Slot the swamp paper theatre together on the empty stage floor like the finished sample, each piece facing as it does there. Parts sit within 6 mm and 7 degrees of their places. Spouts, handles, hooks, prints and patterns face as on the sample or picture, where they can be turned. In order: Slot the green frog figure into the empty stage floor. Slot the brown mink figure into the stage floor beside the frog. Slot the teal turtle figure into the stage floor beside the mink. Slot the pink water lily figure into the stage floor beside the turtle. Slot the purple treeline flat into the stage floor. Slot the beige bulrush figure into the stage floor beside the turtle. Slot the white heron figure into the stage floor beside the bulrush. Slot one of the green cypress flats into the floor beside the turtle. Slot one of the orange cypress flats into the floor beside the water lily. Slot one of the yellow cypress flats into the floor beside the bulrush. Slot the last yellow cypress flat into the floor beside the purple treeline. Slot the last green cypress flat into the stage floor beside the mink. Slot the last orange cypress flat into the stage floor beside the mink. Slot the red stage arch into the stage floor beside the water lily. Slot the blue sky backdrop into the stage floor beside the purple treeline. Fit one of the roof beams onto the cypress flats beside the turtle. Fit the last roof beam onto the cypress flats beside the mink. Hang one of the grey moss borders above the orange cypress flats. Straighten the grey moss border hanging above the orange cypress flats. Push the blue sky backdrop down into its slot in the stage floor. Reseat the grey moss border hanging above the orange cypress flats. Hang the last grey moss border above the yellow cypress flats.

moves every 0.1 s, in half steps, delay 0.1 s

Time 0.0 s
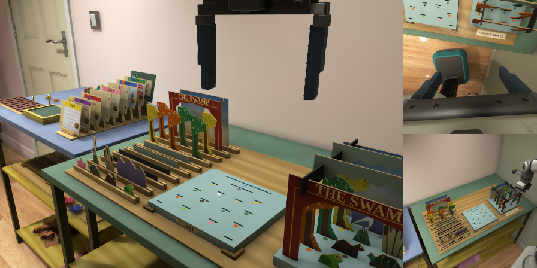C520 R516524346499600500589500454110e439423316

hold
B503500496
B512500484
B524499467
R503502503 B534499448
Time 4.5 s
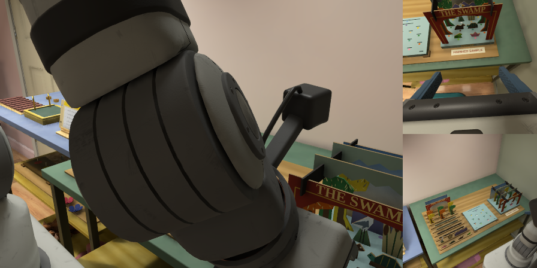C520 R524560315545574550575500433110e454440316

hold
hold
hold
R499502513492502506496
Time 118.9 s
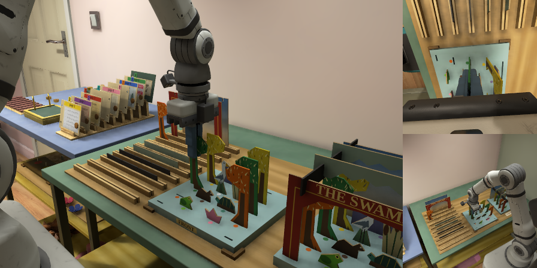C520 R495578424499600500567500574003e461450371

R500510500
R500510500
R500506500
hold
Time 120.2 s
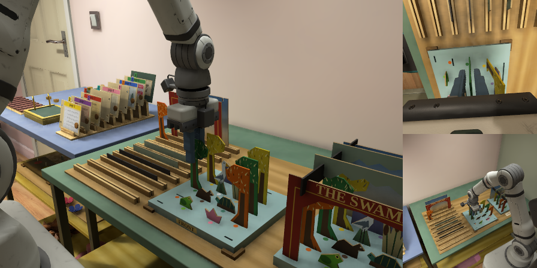C520 R495580424499600500567500574016e462451372

hold
R500482500
R500462500
R499434499
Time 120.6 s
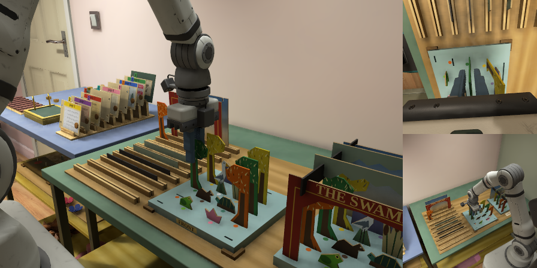C520 R495579424499600500567500574016e461451372

R497418503
R496422510
R492442517
R490470523
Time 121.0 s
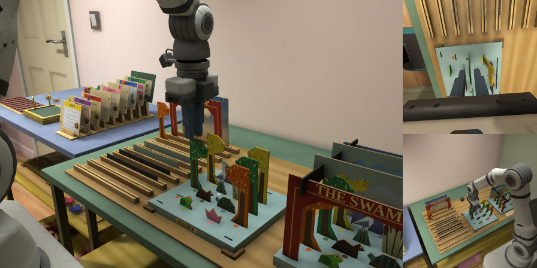C520 R495565424500600500567500574016e456446364

R486490530
R476502551
R466504577
R454504602
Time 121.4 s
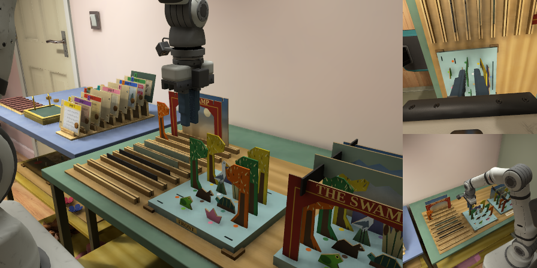C520 R492561431500600500567500574016e455446366

R450506616501500501503
R446506623
R446506623
R446506623
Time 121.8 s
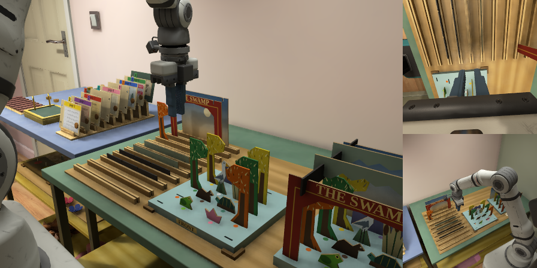C520 R483562453499600500567500574019e454453380

R446506623
R446506623
R444506622
R448506615501500499500
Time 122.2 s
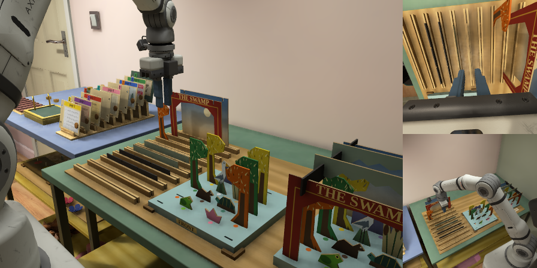C520 R472563478499600500567500574019e451464396

R454506602
R466504577500500500500
R479502551
R489500525
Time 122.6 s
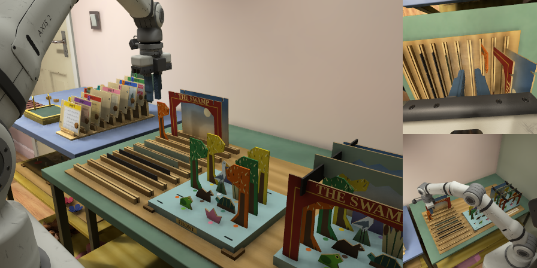C520 R464564497500600500567500574019e447479410

hold
hold
hold
hold
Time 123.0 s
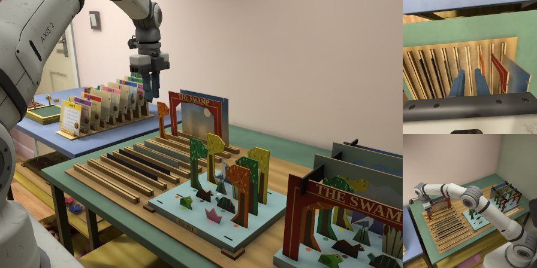C520 R461565502500600500567500574019e447483413

R509492508
R515484516
R523488526
R524500530
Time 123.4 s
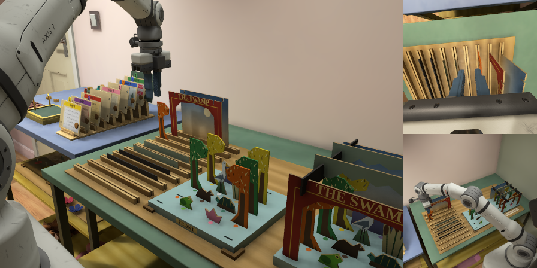C520 R463563503500600500567500574019e448484414

R520530526
R512556516
R505574507
R501574501
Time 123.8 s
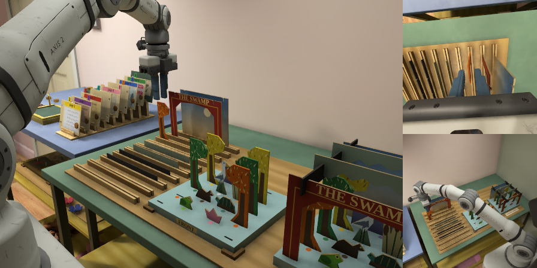C520 R467568508500600500567501574019e450493418

R500560500
R500540500
R500520500
R500508500
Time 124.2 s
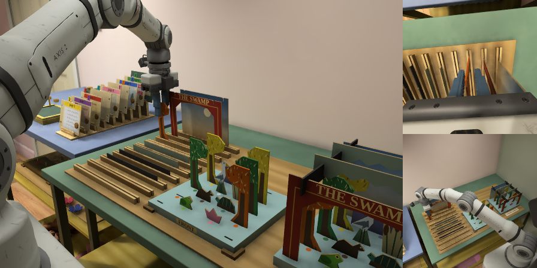C520 R467580508500600500567500574019e450497420

hold
R500498500500500500481
R500498500
hold
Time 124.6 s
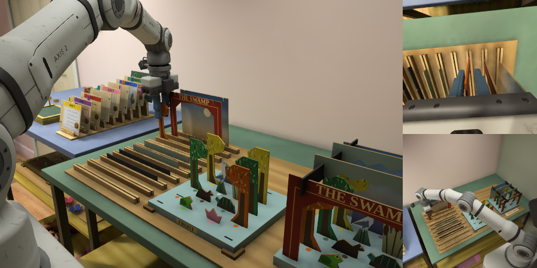C520 R467581508500600500567500574014e450498420

hold
hold
hold
hold
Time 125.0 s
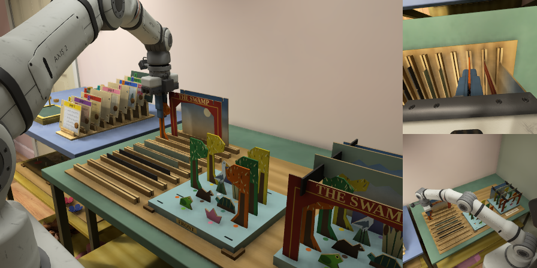C520 R467581508500600500567500574003e450498420

hold
R500482500
R500462497
R501442484
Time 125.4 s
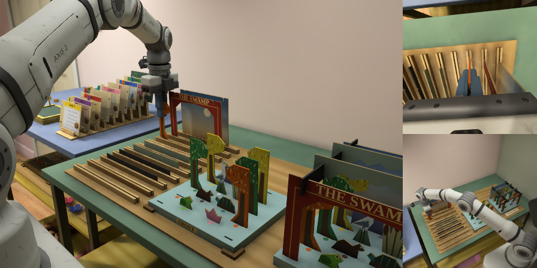C520 R467579508500600500567500574003e450497420

R502438462
R506454427
R508478395
R510496372
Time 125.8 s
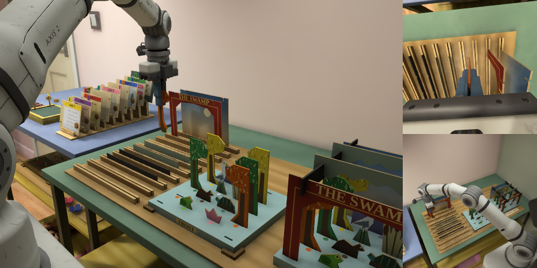C520 R468570501500600500567500574003e450485413

R510502364500500500500
R511506359
R511506356
R511506356
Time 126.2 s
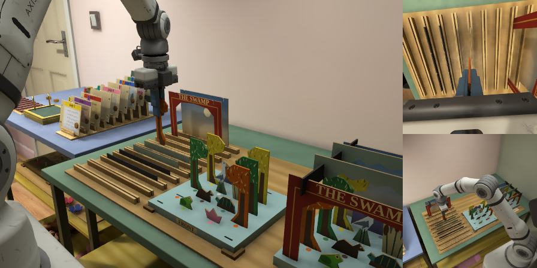C520 R470570471500600501567499574003e450464396

R512506358
R514506359
R519506362
R534506366
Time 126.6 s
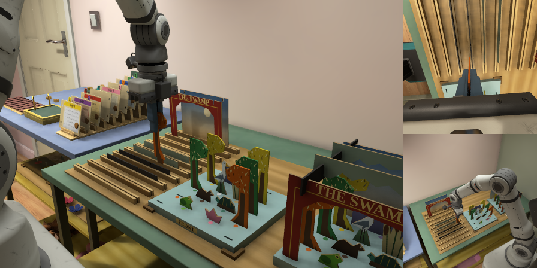C520 R472571443500600501567499574003e450451379

R550506376
R560504400
R560506430
R542512462
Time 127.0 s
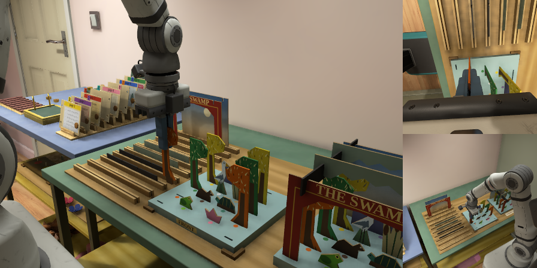C520 R481572420499600501567500574003e451445365

R522520485
R507516495500500500500
R503508500
R501502499
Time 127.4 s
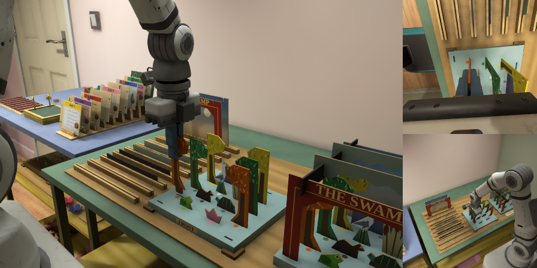C520 R486575417499600501567500574003e454445364

R500502500
hold
hold
R500500500
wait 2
R500502500
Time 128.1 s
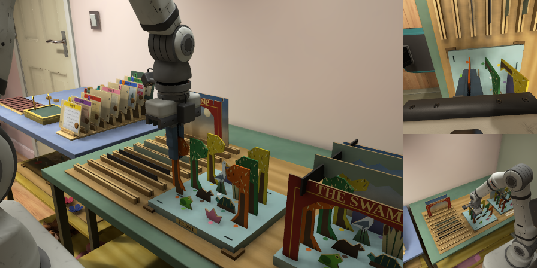C520 R486575417499600501567500574003e455446364

R499504499
R499506499
R499508499
R500510500
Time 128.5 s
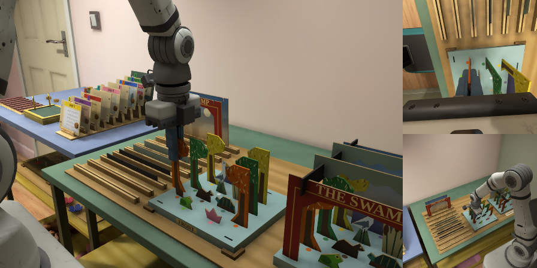C520 R485576416499600501567500574003e455446365

R500510500
R500500500
hold
hold
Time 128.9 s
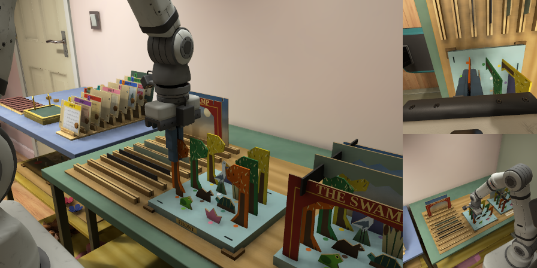C520 R485576416499600501567500574003e455446365

hold
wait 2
R500498500
R500494500
R501494499
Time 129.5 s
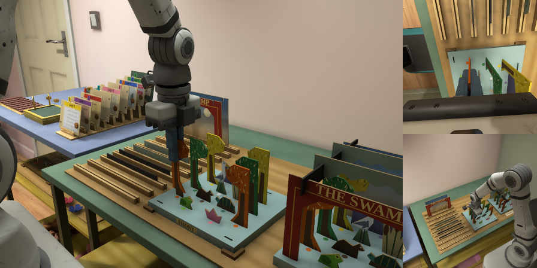C520 R486576416499600501567500574003e455446365

hold
R500502500
R500506500
R500508500
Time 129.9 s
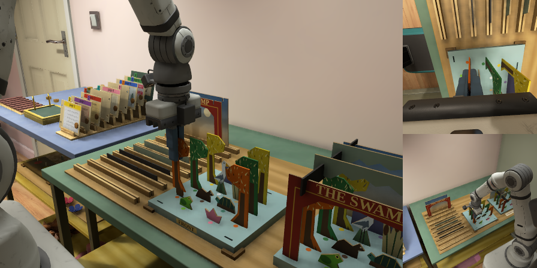C520 R486576416499600501567500574003e455446365

R500508500
R500508500
R500510500
R500510500
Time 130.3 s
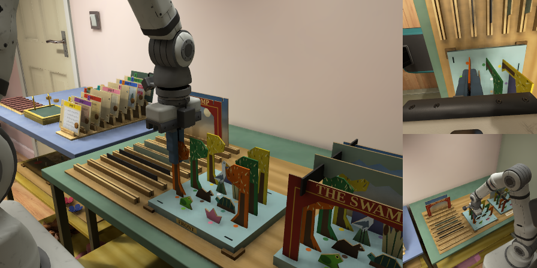C520 R486578416499600501567500574003e456446366

R500510500
R500508500
hold
hold
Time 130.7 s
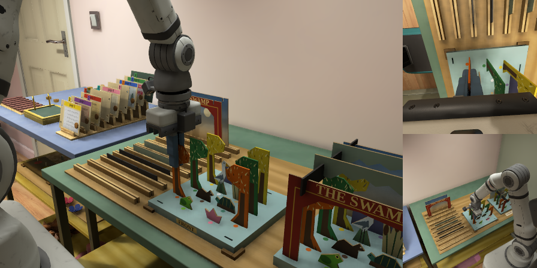C520 R486580416499600501567500574003e456447367

hold
R500500500500500500513
hold
hold
hold
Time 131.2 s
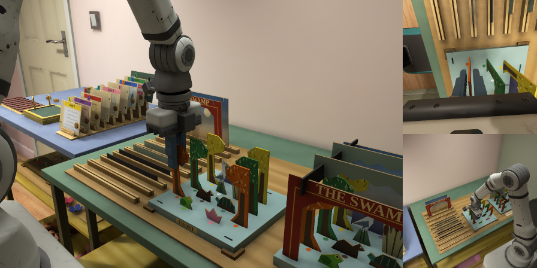C520 R486580416499600501567500574012e457447367

hold
hold
hold
hold
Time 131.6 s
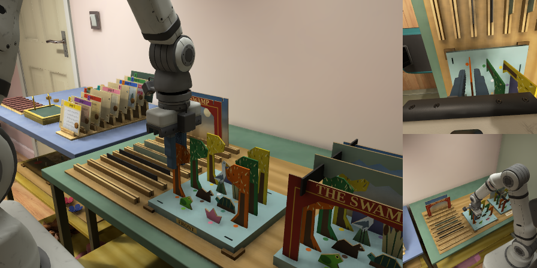C520 R486580416499600501567500574016e457447367

R499480499
R500458500
R499422501
R500402508
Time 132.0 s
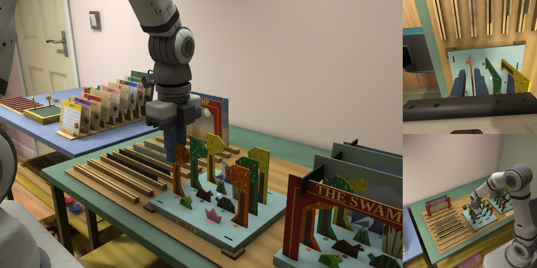C520 R486575416499600501567500574016e455446365

R503404532
R509428562
R517462601
R521486626500498500503
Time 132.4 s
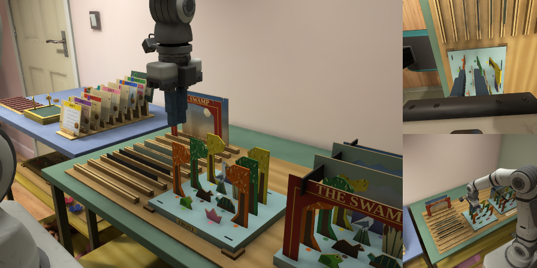C520 R487557425499600501567500574016e450443358

R522500640
R522502643500500500500
R522502643
R520504642
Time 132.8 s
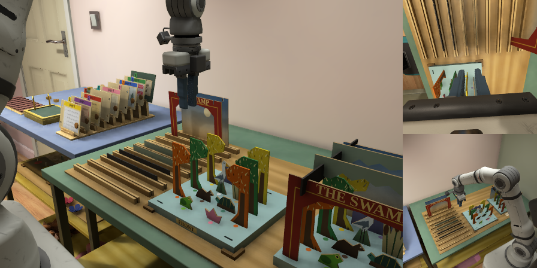C520 R492557453499600500567500575019e456451376

R519504635
R518502624501500499500
R515502591
R510502558
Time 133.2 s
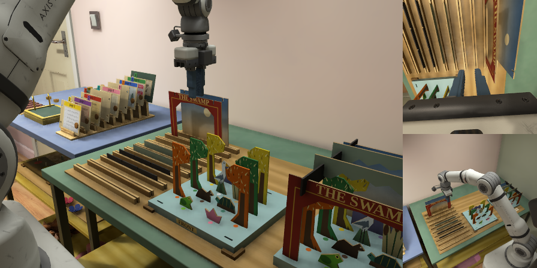C520 R496557479500600500566500575019e461467395

R503500527
R501498511
R500500503500500500500
R501500501
